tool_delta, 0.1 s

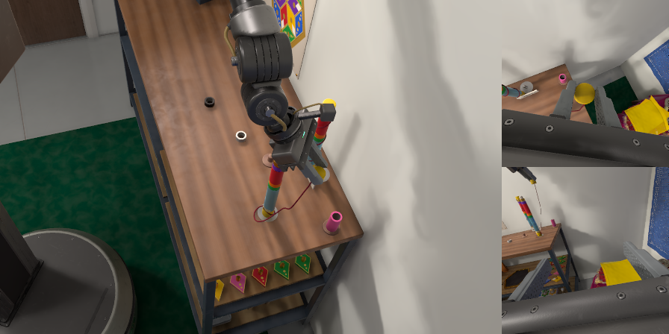R -304 1054 133, 95 13 29, 30 -2 -95, 110. L 207 889 564, 59 78 -18, -29 0 -96, 29. Base. Camera 1218, 7 84 54, 100 -8 0

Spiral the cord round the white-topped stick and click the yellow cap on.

R500500500 L509456515505501494471 B500500500
